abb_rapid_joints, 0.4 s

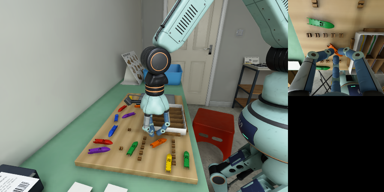R joints -23 32 104 -6 37 144, 437 193 875, 0 -1 -100, -45 -90 1, 12, tips 0 -14 147, 12 7 147, -12 7 147. Torso joints 274. Base. Camera 378 592 1181, 21 -90 -39, -97 -22 -2
MoveAbsJ [-23.1,32.4,104.0,-5.9,36.8,144.1], vmax, fine, tool0;
g_MoveTo 12.1;
Set_thumb [0.0,-13.5,146.5];
Set_index [12.5,6.9,146.9];
Set_middle [-12.5,7.1,147.0];
Set_torso [273.6];
Set_base [0.0,0.0,0.0];

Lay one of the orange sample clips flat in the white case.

MoveAbsJ [-24.8,35.9,102.0,-6.2,35.1,163.0], vmax, fine, tool0;
g_MoveTo 11.9;
Set_thumb [0.0,-13.1,146.5];
Set_index [12.4,6.7,146.8];
Set_middle [-12.4,7.0,146.9];
Set_base [0.1,-0.1,0.0];
